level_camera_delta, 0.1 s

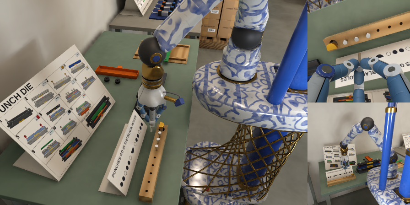R -5 558 544, -1 100 0, -85 -1 -52, 6, tips 0 -9 147, 10 6 146, -11 7 146. Base. Camera 1530, 0 66 75, 100 0 0

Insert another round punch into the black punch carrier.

R493480549501480500494t500512493i485491490m515491491 B500500500
